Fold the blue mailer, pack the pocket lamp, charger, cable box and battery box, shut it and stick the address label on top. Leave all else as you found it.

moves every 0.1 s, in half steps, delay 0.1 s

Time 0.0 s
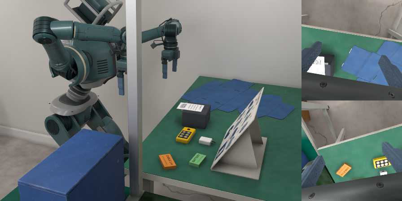C523 R481632584500600500544500590110e406569572 L527644669500600499545501589110e535601743

hold
R500496500 L500496500
R500486500e500486500 L500486500e500486500
R500472500e500472500 L500472500e500472500
R500460500e500462500 L500460500e500462500
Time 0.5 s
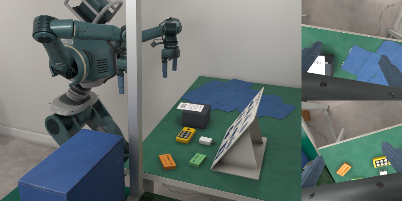C523 R481629584500600500544500590110e406568572 L527641669500600499545501589110e535600743

R500452500e499458503 L500452500e499458498
R500452500e499458503 L500452500e499456498
R500456500e500460500 L500456500e500458500
R500460500e500460500 L500462500e500460500
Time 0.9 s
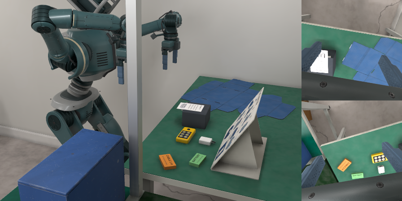C523 R480619584500600500544500590110e406559573 L527631669500600499545501589110e535591743

R500462500e500460500 L500462500e500460500
R500464500e500460500 L500462500e500460500
R500462500e500460500 L500462500e500460500
R500462500e500460500 L500462500e500462500
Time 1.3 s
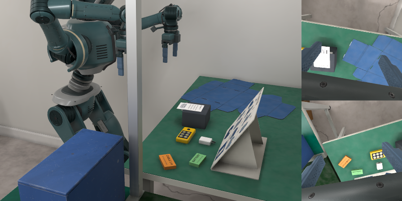C523 R480611584500600500544500590110e406551573 L527623669500600499545501589110e535582743

R500458500e500460500 L500458500e500460500
R500458500e500460500 L500458500e500460500
R500462500e500460500 L500462500e500460500
R500464500e500460500 L500464500e500462500
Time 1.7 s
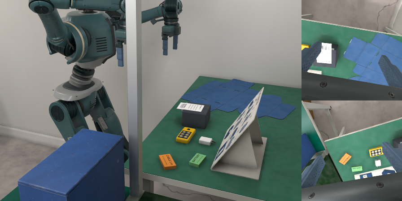C523 R480602584500600500544500590110e406542573 L527614669500600499545501589110e535573743

R500464500e501462497 L500464500e500462500
R500474500e503464497 L500474500e503466501
R500486500 L500486500
hold
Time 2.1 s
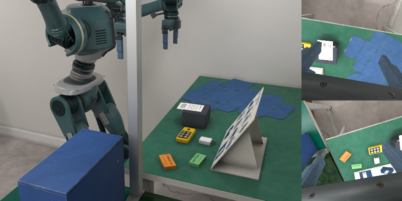C523 R481595584500600500544500590110e406533572 L527607669500600499545501589110e535565743

hold
hold
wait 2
L499500498
L493502494497498503500
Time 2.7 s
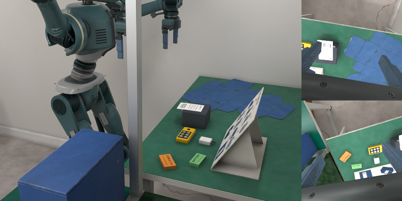C523 R480595584500600500544500590110e406533572 L527607669500600499545501589110e535565743

L485506489495494508500
L478510481493490515500
L469510473489486521500
L459510466486482526500
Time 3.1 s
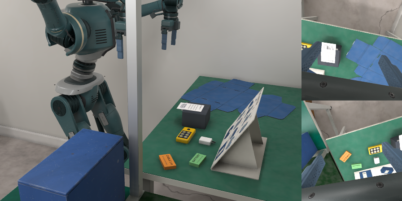C523 R480595584500600500544500590110e406533572 L524609666494600496541506591110e535566743

L448510460484478532500
L441506452483474541500
L435498447484468549500e506530493
L432488444484462555500
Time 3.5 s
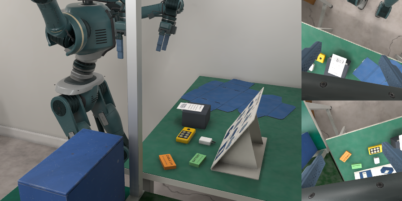C523 R480595584500600500544500590110e406533572 L513610658472594482522524594110e537572741

L433478440489458562500
L436468437493454571500
L443454434496450581500
L456442433502446589500
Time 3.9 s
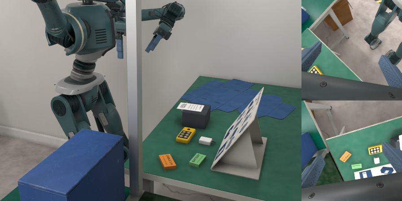C523 R480595584500600500544500590110e406533572 L499606644442572461478533592110e538581740

L475434433508446595500
L498430432513446604500
L524430433520446614500
L553438437524448619500
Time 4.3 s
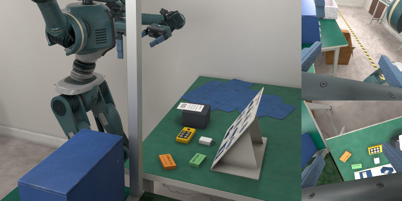C523 R480595584500600500544500590110e406533572 L494592630428525435432493573110e538593739

L581454442527450629500
L603476450529454632500e480578503
L621504459530456636500e476576505
L629534468530458636500e475566507
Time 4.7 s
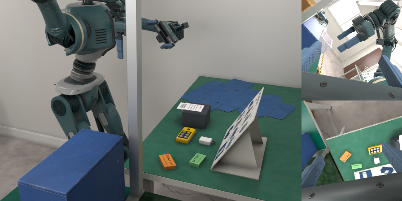C523 R480595584500600500544500590110e406533572 L510583617455482413453421540110e535607740

L625562481529462634500
L612584492527462629500
L598600499527462622500e478544504
L576608510525462612500e484532502
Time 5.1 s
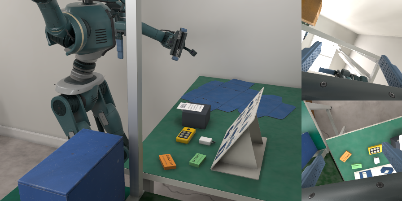C523 R481595584500600500544500590110e406532572 L537595613505482402538410519110e530620741

L556608517525462602500e487524500
L535606525525462595500e490518497
L518600532526462586500e494510496
L503594537528464575500e498506494
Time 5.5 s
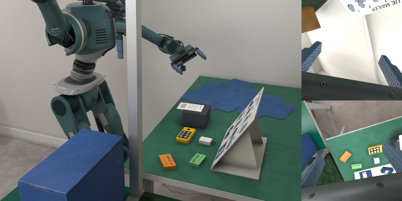C523 R480595584500600500544500590110e406533572 L549618617534517408588459525110e527625741

L491586544530466568500e500502494
L479580551530466563500e500502494
L471572554531466554500e500500494
L468566557532466550500e501500491
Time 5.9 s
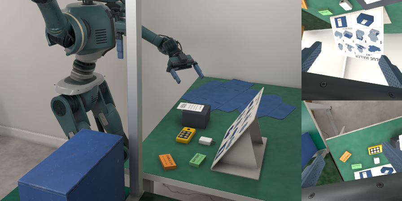C523 R481595584500600500544500590110e406533572 L547637626538555425589501545110e526626741

L463556561532468546500e502498493
L462546563532470539500
L462538563532472533500
L463532561532476529500
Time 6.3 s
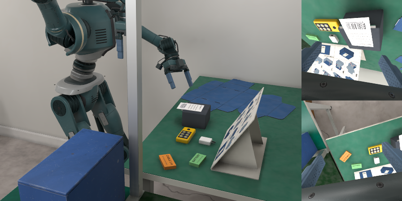C523 R481595584500600500544500590110e406533572 L539650639530581449572516567110e526626739

L464526558531478525500
L467518555527480520500
L470512550525482516500
L475508546522484513500
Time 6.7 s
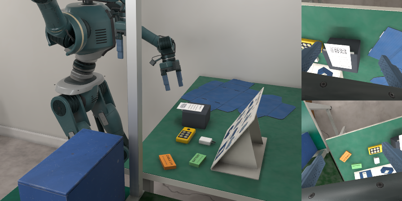C523 R480595584500600500544500590110e406533572 L531655652520594473557512582110e526627739

L481504539519486512500
L485504533518490508500
L488502524513494506500
L491500516510496503500
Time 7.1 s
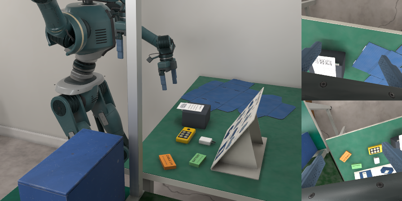C523 R480595584500600500544500590110e406533572 L527656661514598489547503588110e526627738

L495500510505496502500
hold
L500500500500500500500
hold
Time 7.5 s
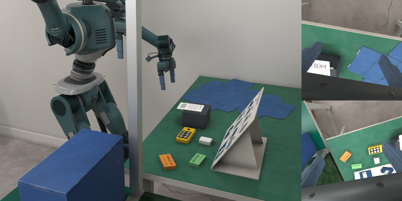C523 R480595584500600500544500590110e406533572 L525656663512599494545500589110e526627738

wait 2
B506503504
B516507512
B528513521
B539519529
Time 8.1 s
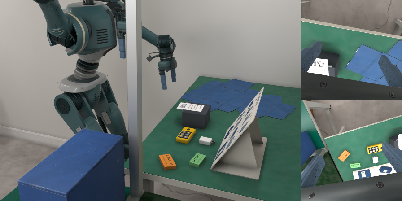C523 R484595585500600500543500590110e411533572 L528656664513599494544500590110e528627739

B548524536
B553527540
B556528542
B555527541
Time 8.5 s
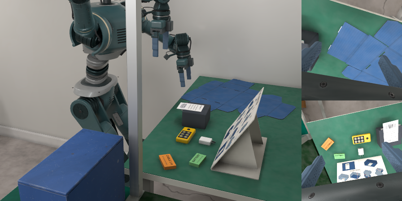C523 R517595592500600500533500594110e445533571 L552656675513599495534500594110e544627750

L498500500 B551525540
B546523536
B538519529
B528513521
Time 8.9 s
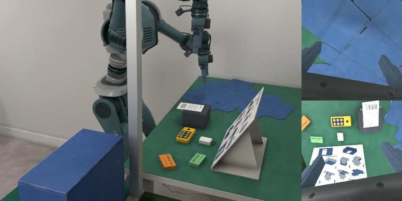C523 R553595604499600500522500598110e484533575 L578657691513599497523500597110e561627764

B516507512
hold
hold
B500500500
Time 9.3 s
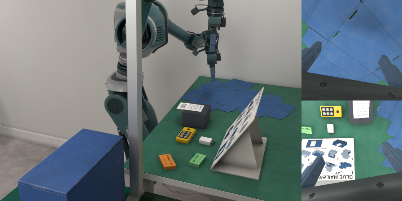C523 R566596610499600500518500598110e498533578 L587657698513599497518500598110e567627770

hold
R504502504504506500500
R500500506510512497500
R499498508514520495500e483504493
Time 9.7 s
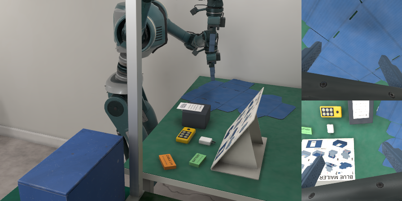C523 R566596610500600501519499598110e497533577 L587657698514599497518500598110e566627769

R501498512520526494500e479502494
R503496516526534494500e475506490
R505494518532542493500e469512484
R508490519538548493500e467516485
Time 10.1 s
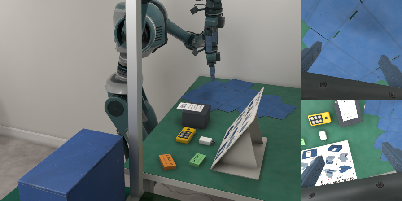C523 R566595613505599515538484591110e493534576 L587656698514599497518500598110e567627770

R512484521544554495500e463518483
R516478523552560496500e460522481
R522470522558566499500e458528477
R526460518566570503500e458534477
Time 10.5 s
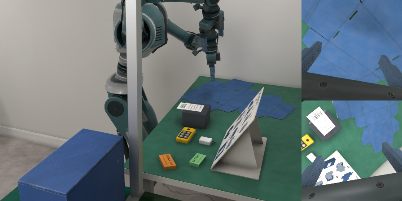C523 R568592617520589541568457560110e485538572 L587656698514599497518500598110e567627770

R529454514575572508500e458538477
R535446505583574513500e458544477
R538442493592574519500e462550477
R539440481600572524500
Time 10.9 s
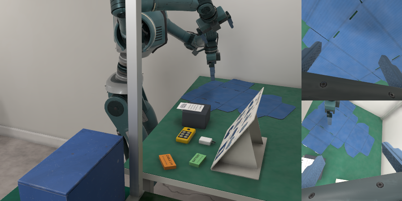C523 R575582620546561565585449488110e476546567 L587657698514599497518500598110e567627770

R540442469607568530500
R541450457615562537500
R540462447622556542500
R539480441628552546500
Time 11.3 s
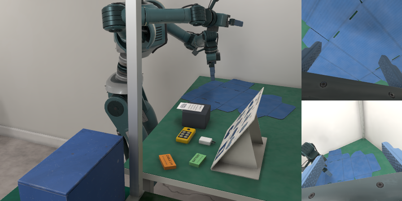C523 R583570614572520566566506425110e470558562 L587656698514599497518500598110e567627770

R537500441630546550500
R536524447631538552500
R537546459631534556500
R536570473631530562500
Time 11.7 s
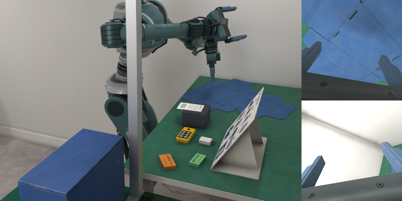C523 R591569601590497543523588459110e469572558 L587656698514599497518500598110e567627770

R533588491625528562500
R529602508620528567500
R522614524610528571500e556552496
R511618543598528572500e560544499
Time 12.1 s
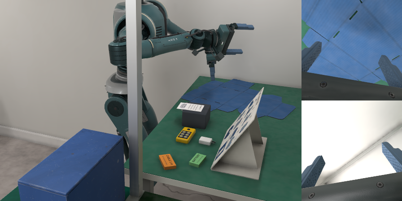C523 R599587599597512523478584550110e477587556 L587656698514599497518500598110e567627770

R499616562586528575500e568536503
R484612574572528576500e569528505
R468602577558526576500e569520509
R454592576544526575500e569512511
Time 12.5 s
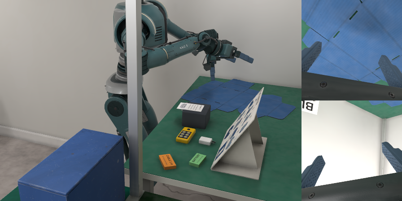C523 R598612611584549523465517592110e491595556 L587656698514599497518500598110e567627769

R445580569530524572500e567508513
R442564555517524565500e563504515
R443550539507522558500e560498517
R450538524498520548500e553492516
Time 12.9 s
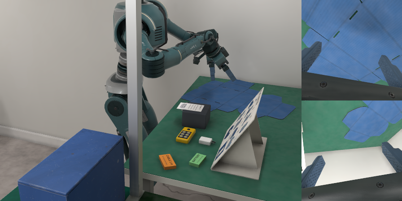C523 R587630626554580526485479597110e505597559 L587656698514599497518500598110e567627770

R461526509491518541500e549488516
R468518501487518533500e543490515
R474510496484516527500e539488515
R477506494484512521500
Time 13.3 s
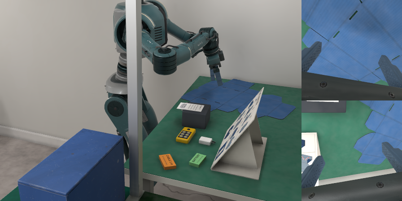C523 R578636629530594515506483598110e515595563 L587657698514599497518500598110e567627769

R483502491485510517500
R487502491487510515500
R491498493489508511500
R494498496493504507500
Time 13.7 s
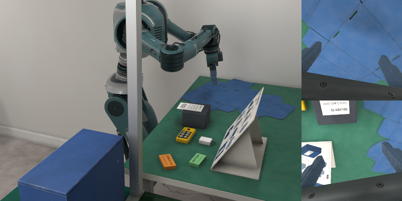C523 R574637627517599502516496599110e522593566 L587656698514599497518500598110e567627769

R496500498496502502500
hold
hold
hold
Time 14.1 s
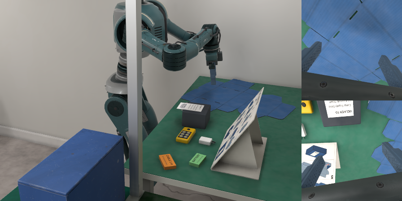C523 R573636626514599497518500598110e523593566 L587657698514599497518500598110e567627770

L506500500
L520496498500502498500
L540492499498504496500e502500494
L562490501498506494500e501502492
L583488503497508492500e505500488
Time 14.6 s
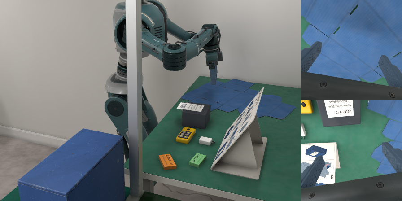C523 R573636626514599498518500598110e523593566 L591656698515599496520501598110e567627769

L599484510499510490500e507498485
L612482519499510490500e507498483
L617482531501512490500e509496481
L618486545501514492500e509496481
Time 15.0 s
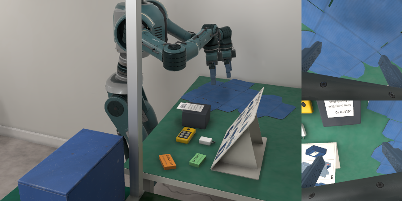C523 R573636626514599498518500598110e523593566 L612653700520598494527501596110e568627766

L615492555504516494500e509496481
L605502564506518496500e506496479
L590512569506520498500e506498479
L576522572504520502500e507496481
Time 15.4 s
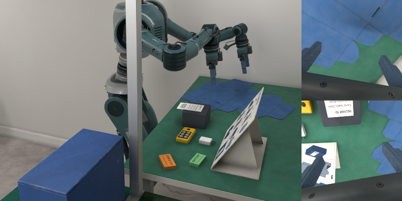C523 R573636626514599498518500598110e523593566 L636651711523597493538498592110e570626761

L560532569504520504500e507496481
L543536563504520506500e505496484
L528540554505522508500e505498484
L518540545503520508500e503498486
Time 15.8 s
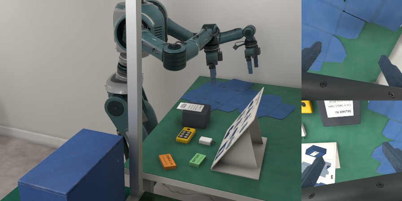C523 R573636627514599498518500598110e523593566 L649657725518598492552497585110e572624757

R500498500 L509536533500516506500e501500490
L504528522500512506500e501498492
L501520514502508504500e502500496
L500508506e500500498
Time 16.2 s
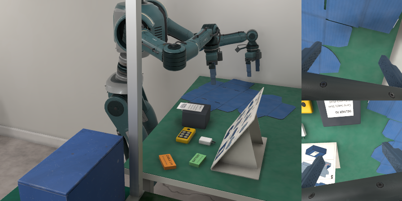C523 R573636627514599498518500598110e523593566 L651665733511599491563500578110e572624755

L500500502500502500500e498500500
hold
L500500500
hold
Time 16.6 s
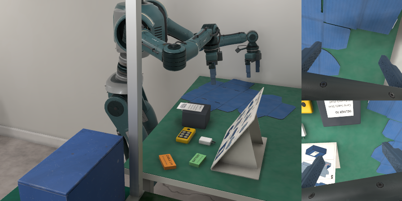C523 R573636626514599498518500598110e523593566 L651666734510599491565500576110e572624755

R507514513500506500460 L500500500500500500460
R519538537500518500460 L500500500500500500460
R533562560500530502460 L500500500500500500460
R542574575500536502460e573536564 L500500502500498500460
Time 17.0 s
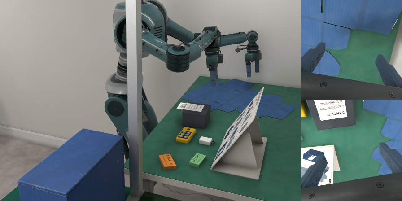C523 R576642632513599496527500596096e527595569 L651666734510599491565500576092e572624755

R545584585500540500460 L500500502500498500460
R545586589500542498460 L500500500500500500460
R540578579500538498460 L502500500500500500460
R533564566500530500460 L500500500500500500460
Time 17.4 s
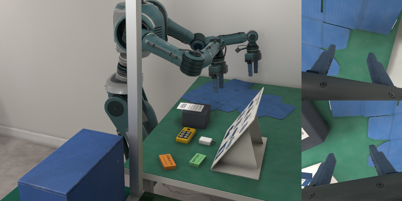C523 R585660650511599492554500584060e543604585 L651666734511599491564500577056e572624755

R524544544500520500460 L500500500500500500460
R510520519500510498460 L500500500500500500460
R502504504500502498463 L500500500500500500466
hold
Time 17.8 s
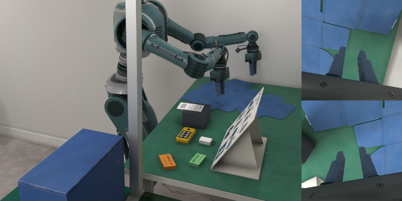C523 R589667658510599490565501576024e548611596 L651666734511599491564500577020e572624755

hold
L500500500
R500504498 L500504500
R496528496 L504528502
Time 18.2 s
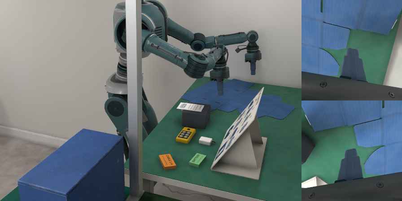C523 R589667658510599491564501577000e548611596 L651666734511599491564500577000e572624755

R492558495 L508558503
R491578493e486528499 L512580505
R494584494e486530503 L512584505
R496568496e490526505 L506568504
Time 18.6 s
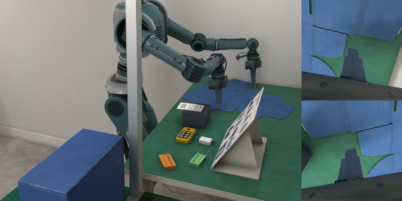C523 R587680656510599491564501577000e546615596 L653680735510599491564500577000e573624752

R498544500 L502546500
R498526500 L500528502
R498516500 L500516500
R500510500 L500512500
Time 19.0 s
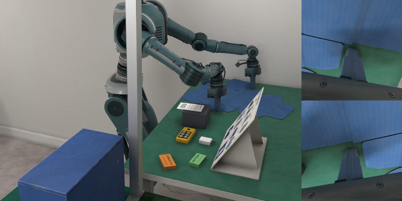C523 R587689656511599491564500577000e545619597 L654688735511599491564500577000e574622749

hold
hold
R504504506 L498506494
R509500513 L493500489
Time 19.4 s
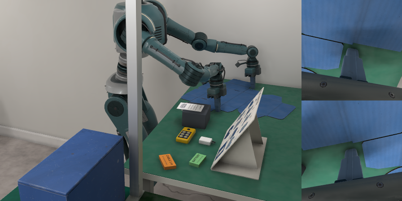C523 R587689656511599491564500577000e545619598 L654688735511599491564500577000e574622749

R513500517 L493500487
R511498515
R509492509
R504482504
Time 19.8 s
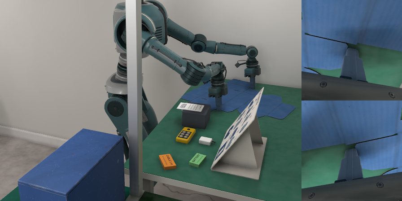C523 R589689659510599491564501577000e546620600 L653688733511599491564500577000e573624749

R504472504
R507464507
R511458515
R518454523
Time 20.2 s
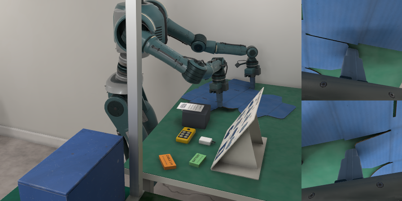C523 R590682660510599490564501577000e547618600 L653688733511599492564500577000e573624749

R522458528
R529466536502500498500
R544486551507502493500e521490542
R555508564513500489500e518500549
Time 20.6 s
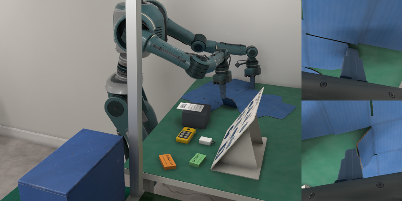C523 R595674666511599491564500576000e551614605 L653688733511599492564499577000e573624749

R553522562515500487500e509510543
R544530553517500487500
R533538537515500487500
R522544524513500489500
